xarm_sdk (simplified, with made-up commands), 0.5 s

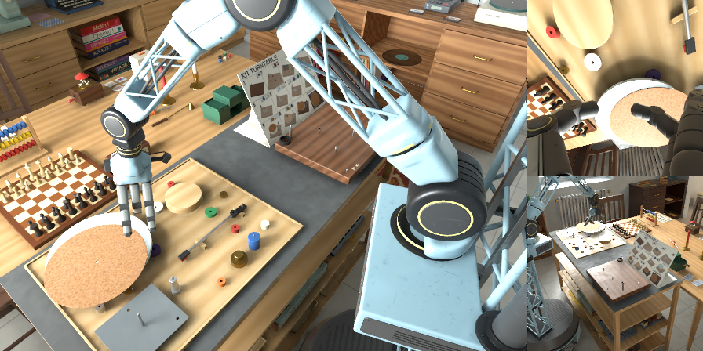R 812 17 961, 16 4 -99, -62 78 -7, 50, tips 0 -38 159, 30 121 160, 0 35 162, -30 125 157. Base. Camera 223 590 1709, 25 -70 -67, -95 -32 -1
arm.set_servo_cartesian([812.0, 16.9, 960.6, -176.2, 8.5, -141.1])
arm.set_gripper_position(278)
arm.move_thumb(0.0, -37.9, 159.0)
arm.move_index(30.3, 121.2, 160.1)
arm.move_middle(0.0, 35.2, 161.7)
arm.move_ring(-30.3, 124.7, 156.8)
base.move(0.0, 0.0, 0.0)

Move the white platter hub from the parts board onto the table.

arm.set_servo_cartesian([821.2, -57.2, 893.5, -179.8, 0.9, -126.2])
arm.set_gripper_position(281)
arm.move_thumb(0.0, -37.8, 159.1)
arm.move_index(30.3, 124.7, 156.7)
arm.move_middle(0.0, 35.5, 161.8)
arm.move_ring(-30.3, 125.3, 156.1)
base.move(-0.1, 0.0, 0.0)
